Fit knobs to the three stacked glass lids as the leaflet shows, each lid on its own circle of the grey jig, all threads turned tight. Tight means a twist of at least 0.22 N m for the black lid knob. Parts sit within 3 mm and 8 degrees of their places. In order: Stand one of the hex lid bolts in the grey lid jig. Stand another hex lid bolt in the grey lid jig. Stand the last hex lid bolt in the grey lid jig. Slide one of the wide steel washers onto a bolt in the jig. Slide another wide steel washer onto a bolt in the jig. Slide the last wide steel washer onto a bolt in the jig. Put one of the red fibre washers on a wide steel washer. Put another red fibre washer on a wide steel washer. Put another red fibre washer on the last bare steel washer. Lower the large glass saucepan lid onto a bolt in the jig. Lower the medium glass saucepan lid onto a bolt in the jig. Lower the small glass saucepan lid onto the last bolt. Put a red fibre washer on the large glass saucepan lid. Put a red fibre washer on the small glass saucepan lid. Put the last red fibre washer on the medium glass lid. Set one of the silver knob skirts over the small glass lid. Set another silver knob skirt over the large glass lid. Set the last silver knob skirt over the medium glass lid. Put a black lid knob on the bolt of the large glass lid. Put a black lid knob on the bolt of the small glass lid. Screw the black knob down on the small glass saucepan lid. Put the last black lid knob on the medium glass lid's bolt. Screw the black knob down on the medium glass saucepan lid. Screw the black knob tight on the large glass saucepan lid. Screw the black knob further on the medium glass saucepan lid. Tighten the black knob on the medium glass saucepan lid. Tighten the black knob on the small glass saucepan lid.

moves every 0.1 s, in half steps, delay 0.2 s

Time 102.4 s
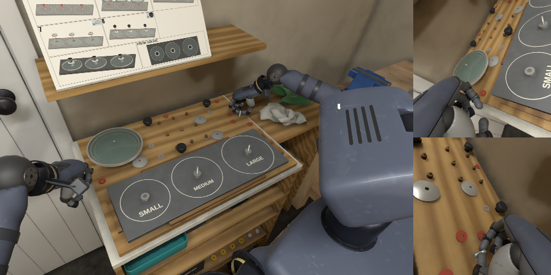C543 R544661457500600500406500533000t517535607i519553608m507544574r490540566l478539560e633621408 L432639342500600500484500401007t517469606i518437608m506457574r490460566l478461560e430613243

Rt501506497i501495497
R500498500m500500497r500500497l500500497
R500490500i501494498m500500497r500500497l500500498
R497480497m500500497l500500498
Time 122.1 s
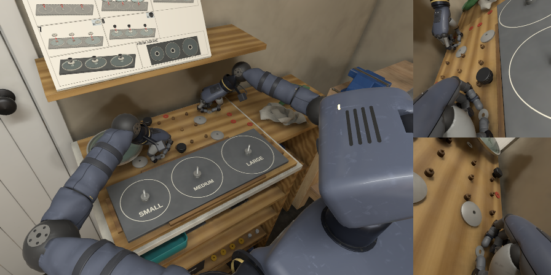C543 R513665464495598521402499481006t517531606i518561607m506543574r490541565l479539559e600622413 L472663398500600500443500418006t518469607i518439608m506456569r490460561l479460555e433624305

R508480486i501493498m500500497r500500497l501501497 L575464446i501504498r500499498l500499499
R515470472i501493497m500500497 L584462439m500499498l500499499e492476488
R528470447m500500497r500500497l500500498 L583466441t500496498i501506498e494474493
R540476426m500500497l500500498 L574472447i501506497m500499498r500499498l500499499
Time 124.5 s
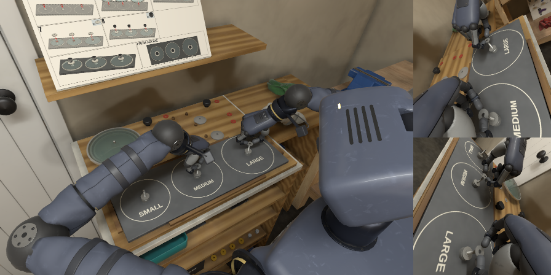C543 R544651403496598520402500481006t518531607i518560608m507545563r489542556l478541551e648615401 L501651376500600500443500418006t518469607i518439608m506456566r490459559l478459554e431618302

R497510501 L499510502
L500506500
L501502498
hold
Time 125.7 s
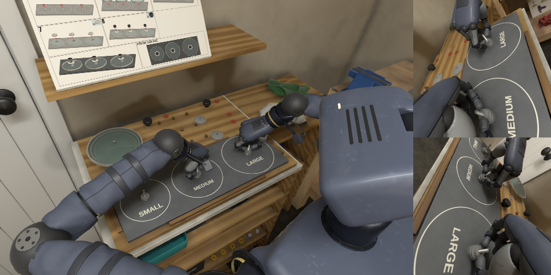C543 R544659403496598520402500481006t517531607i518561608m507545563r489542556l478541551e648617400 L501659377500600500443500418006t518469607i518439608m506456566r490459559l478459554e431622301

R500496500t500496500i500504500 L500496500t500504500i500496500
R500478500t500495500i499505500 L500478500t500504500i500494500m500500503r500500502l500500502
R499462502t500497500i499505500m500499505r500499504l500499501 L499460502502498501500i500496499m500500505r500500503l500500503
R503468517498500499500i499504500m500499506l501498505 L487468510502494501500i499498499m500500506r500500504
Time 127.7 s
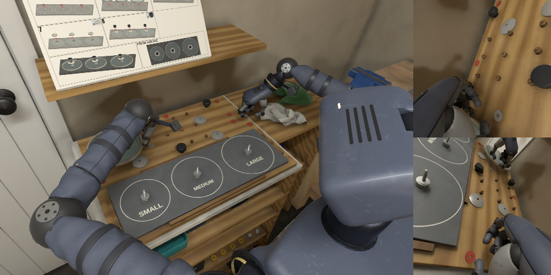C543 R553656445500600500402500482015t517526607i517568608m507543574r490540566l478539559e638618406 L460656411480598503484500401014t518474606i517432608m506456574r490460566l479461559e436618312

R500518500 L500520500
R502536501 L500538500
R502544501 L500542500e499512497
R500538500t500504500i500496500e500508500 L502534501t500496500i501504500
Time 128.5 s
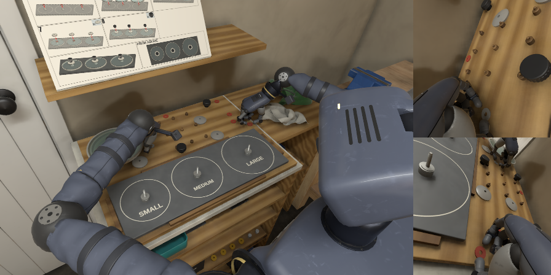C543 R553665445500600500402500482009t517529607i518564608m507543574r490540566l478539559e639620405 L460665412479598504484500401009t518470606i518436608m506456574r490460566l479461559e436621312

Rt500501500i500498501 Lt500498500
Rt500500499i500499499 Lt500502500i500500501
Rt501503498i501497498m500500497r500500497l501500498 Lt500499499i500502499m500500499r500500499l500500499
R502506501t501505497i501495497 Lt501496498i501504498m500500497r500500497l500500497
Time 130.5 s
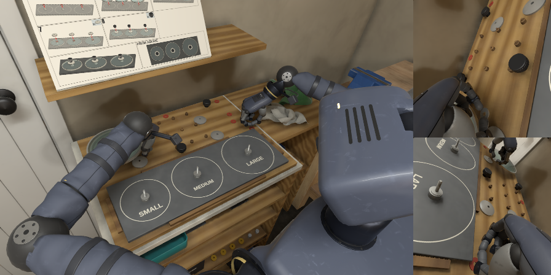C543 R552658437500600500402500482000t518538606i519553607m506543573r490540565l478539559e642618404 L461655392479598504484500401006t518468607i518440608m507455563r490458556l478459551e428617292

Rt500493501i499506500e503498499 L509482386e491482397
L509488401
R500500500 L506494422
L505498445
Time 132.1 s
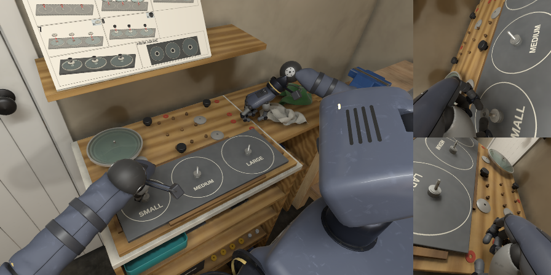C543 R554656438500600500402500482015t517526607i517568608m506543574r490540566l478539560e643618404 L464652355479598504484500401006t518468607i518440608m507455563r490458556l478458551e426615263

L500500500
hold
hold
hold
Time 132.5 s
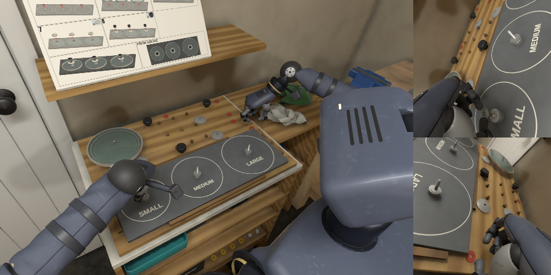C543 R554656438500600500402500482015t517526607i517568608m506543574r490540566l478539560e643618404 L464652355479598503484500401006t518468607i518440608m507455563r490458556l478458551e426615263

hold
hold
R500520500 L500492500
R500538500 L500486500
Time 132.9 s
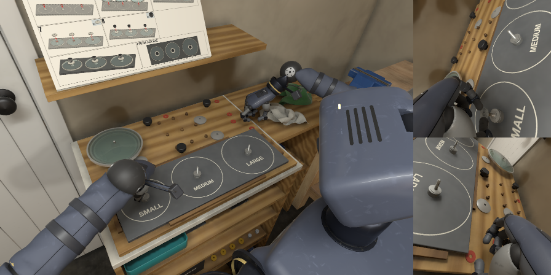C543 R554656438500600500402500482015t517526607i517568608m506543574r490540566l478539560e643618404 L464652355479598503484500401006t518468607i518440608m507455563r490458556l478458551e426615263

R500544500 L500488500
R500536500t500505499i500496500
R500528500i500495500
R500518500
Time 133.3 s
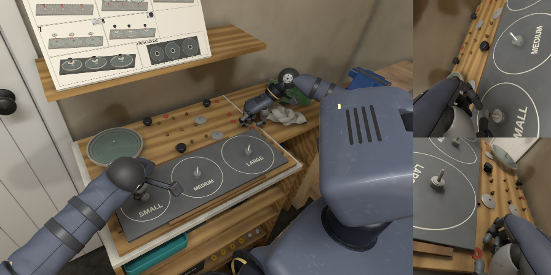C543 R554663438500600500402500482015t517526607i517568608m506543574r490540566l478539560e643620403 L464650355479598503484500401006t518468607i518440608m507455563r490458556l478458551e426614263

R500508500t500502500i500495500
hold
Rt500502501i500496501
Rt500499500i500499500
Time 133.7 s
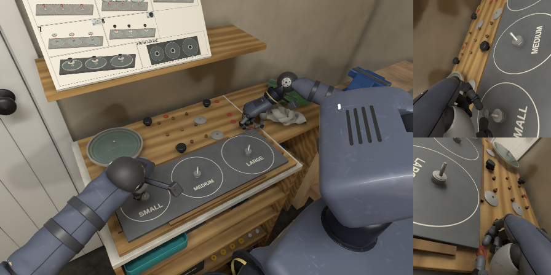C543 R554665438499600500402500482007t517531606i518562607m506543574r490540566l478539560e643621403 L464650355479598503484500401006t518468607i518440608m507455563r490458556l478458551e426614263

Rt500502498i500497498m500500499r500500498l501500498
Rt501504497i501495497m500500497r500500497
R503498499r500500497l501500497
R501488498t501505498i501493498m500500497r500500497
R499474493m500500497r500500497l501500498
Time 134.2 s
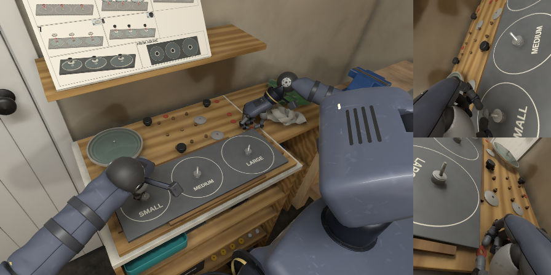C543 R554665438500600500402500482007t518531606i518563607m506543571r490540564l479539558e643621403 L464650355479598503484500401006t518468607i518440608m507455563r490458556l478458551e426614263

R497462483t500505498m500500497r500500497l500500498
R492462459m500500497r500500497l500500498
R484464434t500505498i501494498m500500497r500500497l500500498
R476466412t500503499m500500497r500501497l500501498
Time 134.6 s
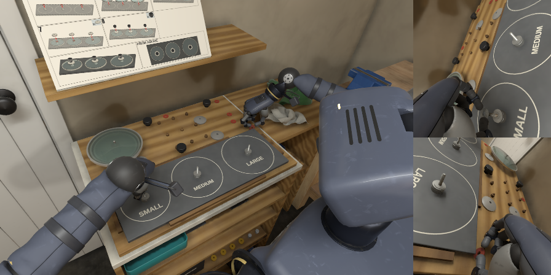C543 R553660436500600500402500482001t518534605i519558606m506543568r490540561l479539555e643620403 L464650355479598503484500401006t518468607i518440608m507455563r490458556l478458551e426614263

R473466403t500499502i500500503m500500508r500500507l500500506e511480496
R484478434t500501503i500498503l500499506e503488497
Rt500502502i500497502e500494500
Rt499504501i500496500
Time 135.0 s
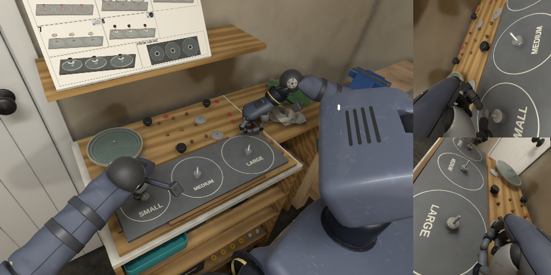C543 R548652417500600501402500482000t518536606i519555608m506543572r491540564l479539558e646616402 L464650355479598503484500401006t518468607i518440608m507455563r490458556l478458551e426614263

R501502503t499505500
Rt500504500
Rt501502498i501497498m500501500r500500499
Ri501496498m500500498r500501498l500501498
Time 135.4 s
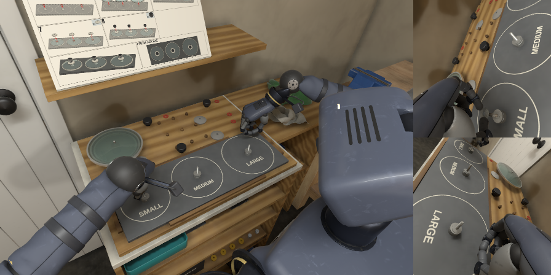C543 R548653417500600500402500482000t517541607i519553609m506543574r490540566l479539559e646616402 L464650355479598503484500401006t518468607i518440608m507455563r490458556l478458551e426614263

Rm500500497r500500497 L503504499
Rt500502499m500500497r500500497l501500497 L503508497
Rm500500497r500500497l501500498 L498510499
Rm500500497l500500498 L497510503
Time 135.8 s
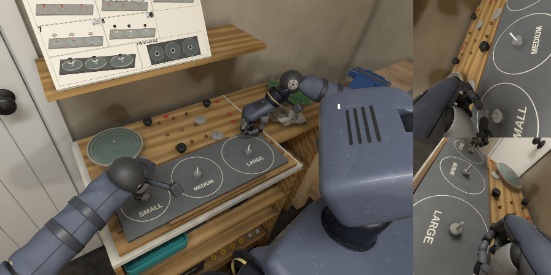C543 R548653417500600500402500482000t518540606i520551608m506543571r491540563l479540557e646616402 L464651355479598503484500401006t518468607i518440608m507455563r490458556l478458551e426615263

Rr499501498l500501499 L497510501
L500510500
hold
Rt500502499i500498499
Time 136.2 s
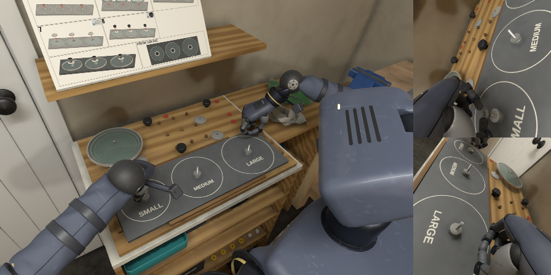C543 R548653417500600500402500482000t517540606i520551608m506543569r490541561l479540555e646616402 L464653355479598503484500401006t518468607i518440608m507455563r490458556l478458551e426615263

hold
hold
R506502520t500501499i500499499 L500510500
R510506546t500496501i500505500m500500501r500500501l500499501 L500522500
R516510573t500490501i499513500m500499503r500500503l501499503 L500528500
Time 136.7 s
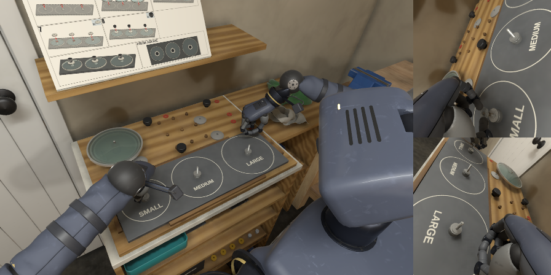C543 R548653417500600500402500482000t517540606i519551608m506543569r490541561l479540555e646616402 L464653355479598503484500401006t518468607i518440608m507455563r490458556l478458551e426616262

R521512586t500488500i498516500m500499504r500501504l500499504 L500524500t500496498i501506498r500499500
R520512579t500489500i498512500r500501503 L500514500t500499499i500502499
R515508559m500501503r500500502 Lt500501500i500499500r500501500
R508504532t500498500i500501500 Lt500503501i500498500r500501500
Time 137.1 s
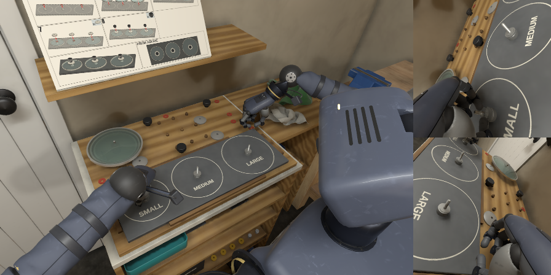C543 R552655433500600500402500482009t517529607i518565608m506542572r490541564l479539559e643618403 L464658355479598503484500401006t518468607i518440608m507455563r490457556l478458551e426617262

Rr500499501 L500496500t500504500i500496500
R500500500 L500478500t500505500i499494500m500501504r500500503l500501503
L496460498m500500506r500501503
L482460492499500497500m500500506r500501507l501502506
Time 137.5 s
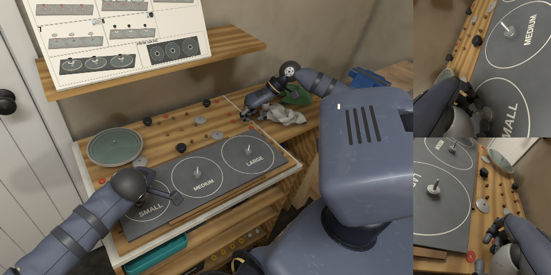C543 R553656439500600500402500482015t517526607i517568608m506543574r490541566l478539559e642618404 L464658355479598503484500401011t518472607i518437608m507455563r490458556l478458551e426617262

L459466484499500493500i500499500m500500506l500501503
L432464472498500486500m500501505
L410458462497500483500r500500502l500500502
L398456459497500481500r500500502
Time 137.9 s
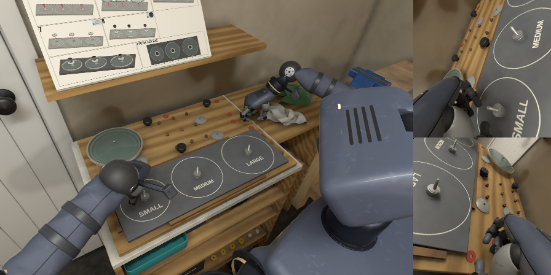C543 R554656439500600500402500482015t517526606i517568608m506543574r490540566l478539559e642618404 L458650353483598503483500401015t518474607i517433608m507456572r490459563l478460556e427614254

L400458460497500481500
L418466468498500484500r500500501l501500502
L443476477499500488500
L470488489
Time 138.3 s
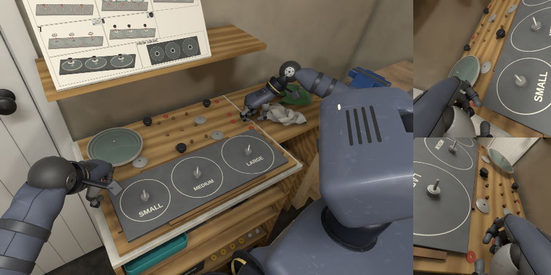C543 R554656439500600500402500482015t517526606i517568608m506543574r490540566l478539559e642618404 L437641344496600501484500401014t518474607i517433608m507457574r490459565l478461558e430613243

L491496496
L500500500
hold
hold
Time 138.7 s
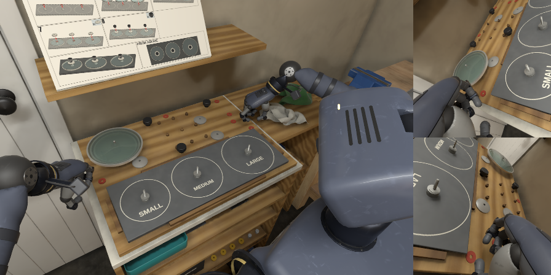C543 R554656439500600500402500482015t517526606i517568608m506543574r490540566l478539559e642618404 L432639342500600500484500401014t518474607i517433608m507457574r490459566l479461559e430613243

R500504500
R500510500
R500512500
R500510500
R500510500
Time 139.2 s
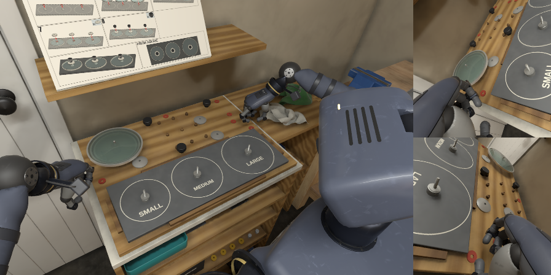C543 R553657439500600500402500482015t517526606i517568608m506543574r490540566l478539559e642619404 L432639342500600500484500401014t518474607i517433608m507457574r490459566l479461559e430613243

R500512500
R500512500
R500510500
R500510500
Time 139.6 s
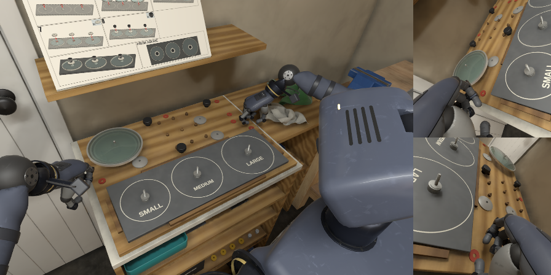C543 R553660439500600500402500482015t517526606i517568608m506543574r490540566l478539559e642619404 L432639342500600500484500401014t518474607i517433608m507457574r490459566l479461559e430613243

R500510500
R500510500
R500510500
R500510500
